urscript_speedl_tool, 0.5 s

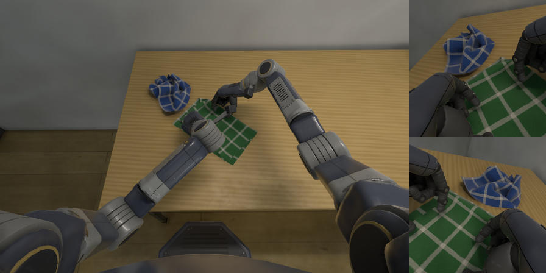R 66 639 477, -18 95 -26, -86 -3 51, 27, tips 15 17 125, 15 76 125, 6 43 74, -10 41 66, -21 39 59. L -9 638 402, 21 95 23, 64 5 -77, 28, tips 15 -18 124, 15 -77 125, 6 -44 74, -10 -40 66, -21 -39 60. Base. Head 0 60. Camera 1479, 0 87 49, 100 0 0

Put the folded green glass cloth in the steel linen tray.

speedl(in_tool([-0.003, 0.001, 0.014, 0.02, 0.01, 0.01]), a=5) # right
rq_move(182) # right
set_thumb([0.000, 0.000, 0.000]) # right
set_index([0.000, 0.000, 0.000]) # right
set_middle([0.000, 0.000, 0.000]) # right
set_ring([0.000, 0.000, 0.000]) # right
set_little([0.000, 0.000, 0.000]) # right
speedl(in_tool([-0.005, 0.000, 0.012, -0.02, 0.00, -0.01]), a=5) # left
rq_move(182) # left
set_thumb([0.000, 0.000, 0.000]) # left
set_index([0.000, 0.000, 0.000]) # left
set_middle([0.000, 0.000, 0.000]) # left
set_ring([0.000, 0.000, 0.000]) # left
set_little([0.000, 0.000, 0.000]) # left
set_base([0.000, 0.000, 0.000])
set_head([0.00, 0.00])
